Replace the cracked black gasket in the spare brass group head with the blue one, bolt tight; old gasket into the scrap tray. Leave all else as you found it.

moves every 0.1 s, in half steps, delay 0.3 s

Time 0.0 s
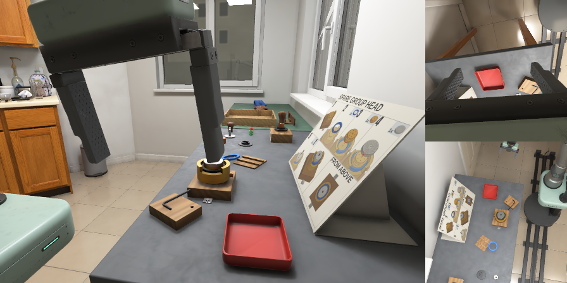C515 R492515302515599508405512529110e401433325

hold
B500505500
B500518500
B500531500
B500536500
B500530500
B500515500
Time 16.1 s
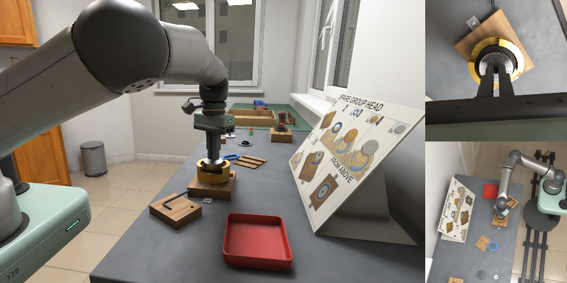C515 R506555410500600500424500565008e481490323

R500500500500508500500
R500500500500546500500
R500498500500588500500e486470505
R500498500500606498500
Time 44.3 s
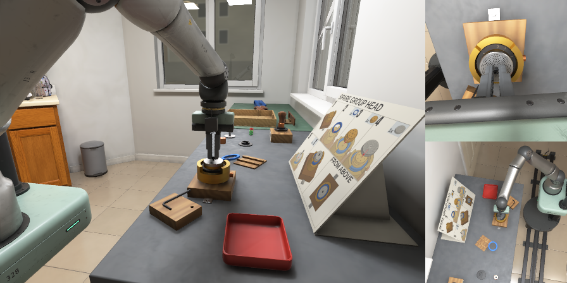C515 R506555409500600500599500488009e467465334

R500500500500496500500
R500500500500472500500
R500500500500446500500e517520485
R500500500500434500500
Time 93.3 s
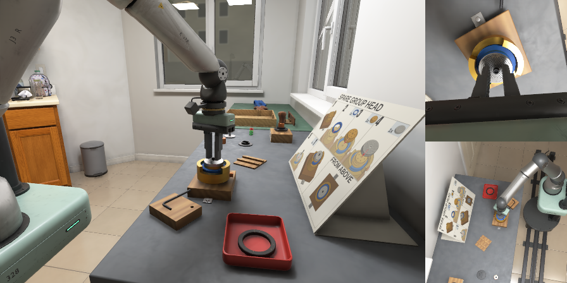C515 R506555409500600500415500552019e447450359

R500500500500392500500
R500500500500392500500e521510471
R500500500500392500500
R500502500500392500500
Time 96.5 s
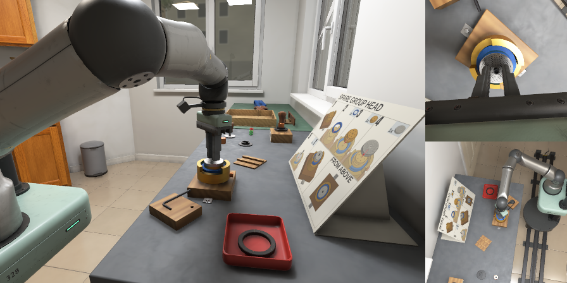C515 R506555409500600500445500584019e480488323

hold
R500500500500508500500e502504500
R500500500500546500500e496492502
R500500500500588500500
R500500500500606500500e484466509
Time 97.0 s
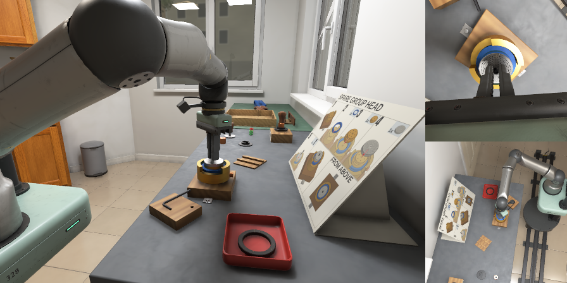C515 R506555409500600500445500584009e480488323

R500500500500608500500
R500500500500608500500
R500500500498608500500e481464515
R500500500498608500500
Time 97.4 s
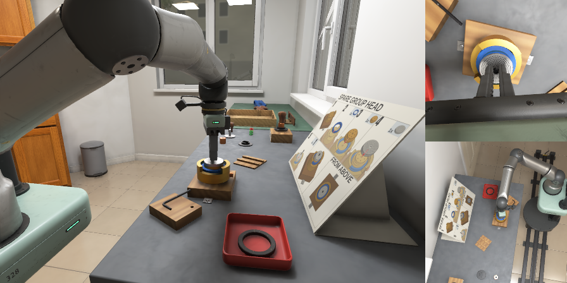C515 R506555410500600500498500600009e478484324

R500500500500608500500
R500500498500608500500e479466517
R500500498500608500500
R500500498500608500500
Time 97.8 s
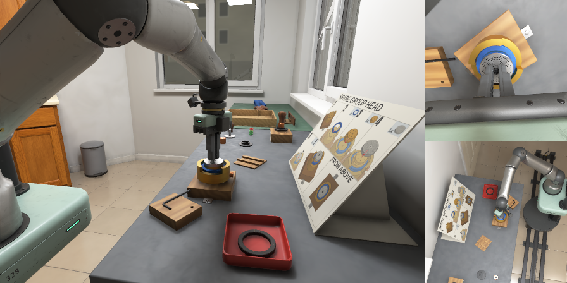C515 R506555410500600500573500568009e473475328

R500500500498608500500e477470525
R500500498498608502500
R500500498500608500500
R500500498500610500500
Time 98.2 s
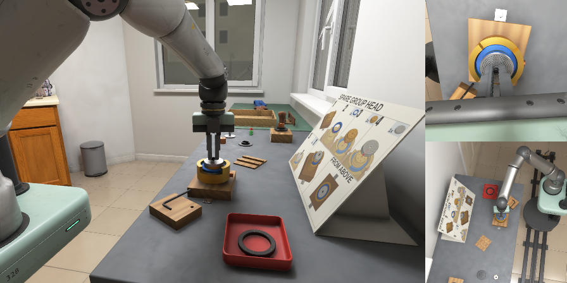C515 R506555410500600501600500492009e468467332

R500500500500608500500e477476527
R500500500498608500500
R500500500498608500500
R500500500500608500500
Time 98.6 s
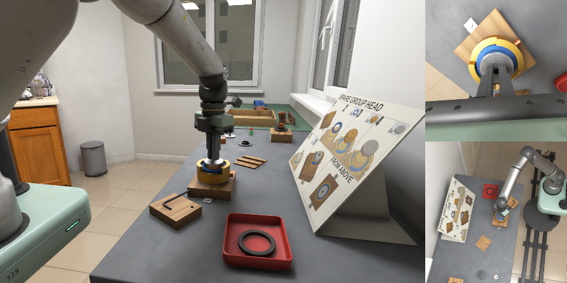C515 R506555410500600501561500420009e462460339

R500500500500608500500e479484523
R500500500500608500500
R500500500500608500500
R500500500500608500500
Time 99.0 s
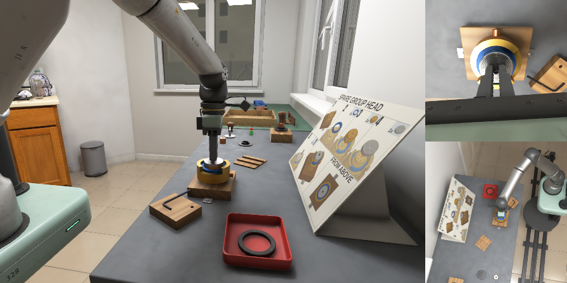C515 R506555409500600500482500402009e457455345

R500500500500608500500e481488523
R500500500500608500500
R500500500500608500500
R500500500498608500500
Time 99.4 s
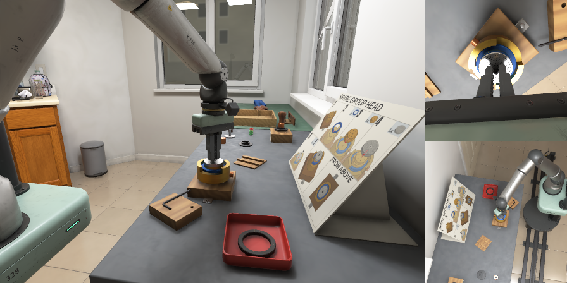C515 R506556409500600500415500448009e452452352

R500500500498600500500e485496519
R500500500500562500500
hold
hold
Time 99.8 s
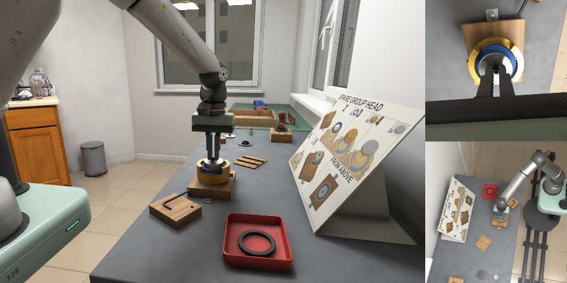C515 R506556409500600500404500528009e448450358

hold
R500500500500500500510
hold
hold
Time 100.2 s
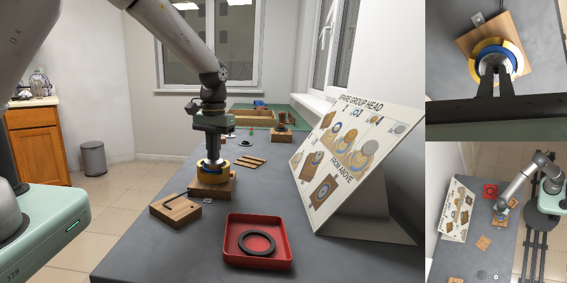C515 R506556409500600500415500553009e447450358

hold
R500500500500474500500
R500500500500430500500
R500500500500402500500
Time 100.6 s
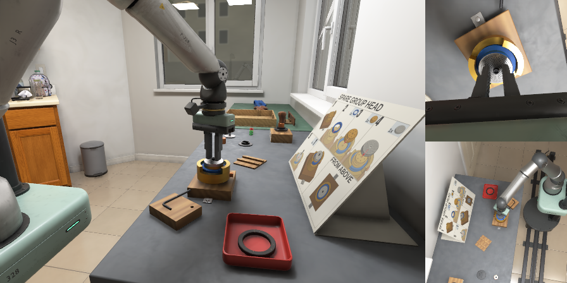C515 R506556409500600500415500553019e447450358

R500500500500394500500
R500500500500392500500e521508471
R500500500500392500500
R500500498500392500500
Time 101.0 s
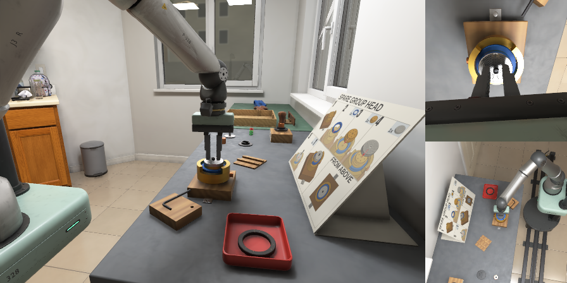C515 R506556409500600500401500511019e449451356

R500500500500392500500
R500500500500392500500e525518469
R500500500500392502500
R500500500500392502500
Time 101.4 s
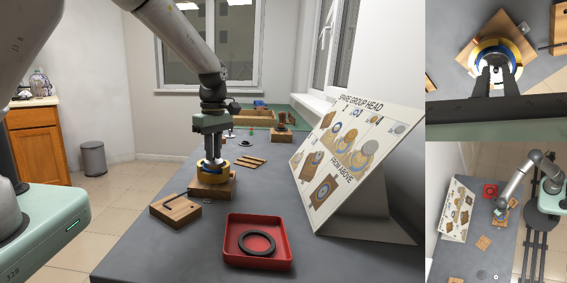C515 R506555409500600500433500426019e453453350

R500500500500392500500
R500502500500392500500e525524469
R500502500500392500500
R502500500500392500500
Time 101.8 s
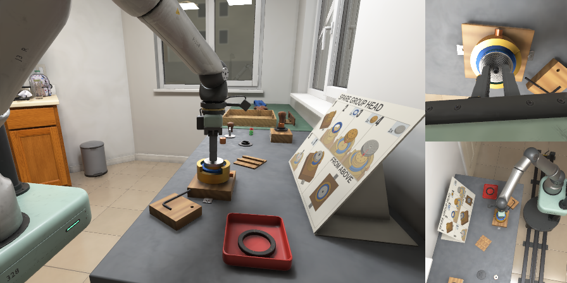C515 R506555410500600500510500401019e458457344

R500500500500392500500e527530471
R500500500500392500500
R500500500500392500500
R498500500500392500500e527536475
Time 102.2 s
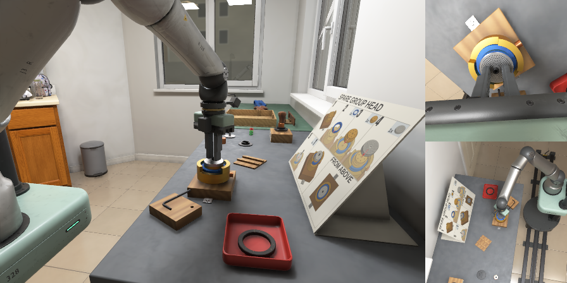C515 R506555410500600500581500441019e463462337

R500502500500392500500
R500502500500392500500
R498500502500392500500e525538481
R500500500500392500500
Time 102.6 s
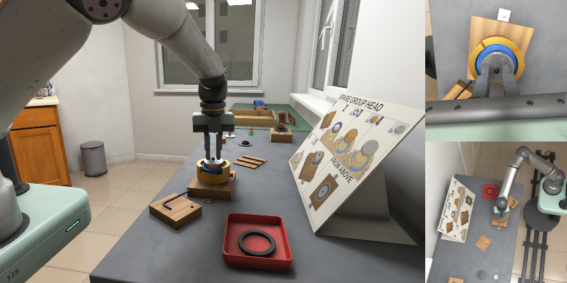C515 R506555409500600500598500520019e469469331

R502502498500392500500
R500500500500392500500e521538485
R500500500500392500500
R500500500500392500500e519538489
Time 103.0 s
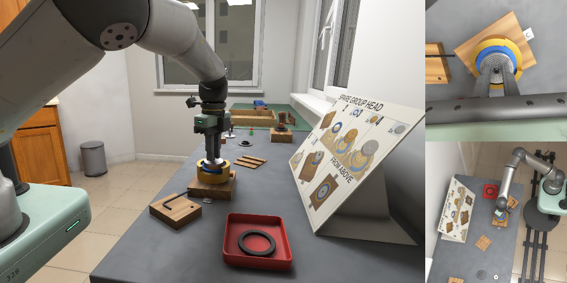C515 R506555409500600500551500586019e475477327

R500502500500392500500
R500502500500418500500
R500500500500462500500
R500500500500490500500
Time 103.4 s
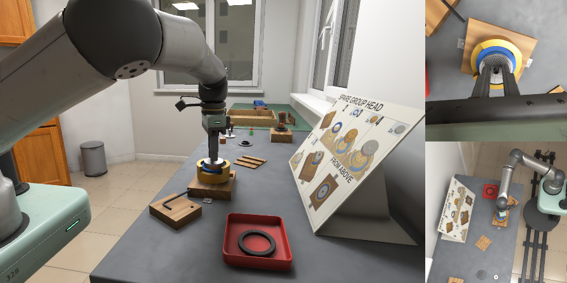C515 R506555410500600500470500595019e479486324

hold
hold
R500500500500500500481
hold
